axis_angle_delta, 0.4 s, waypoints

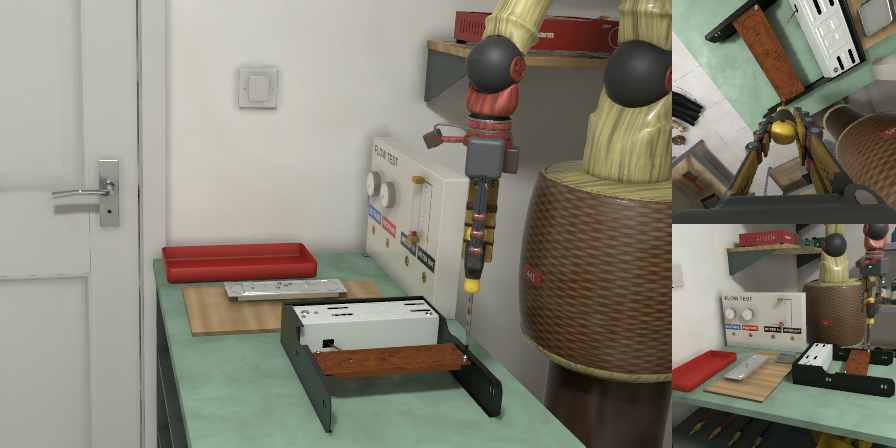R 428 223 239, -1 0 -100, -48 -88 1, 31. Camera 976 1344 620, -27 -92 -27, -96 26 5

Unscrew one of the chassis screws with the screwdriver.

position: 0.1 0.0 0.0; rotation: -0.01 0.00 -1.00 55.0; gripper: 2.2
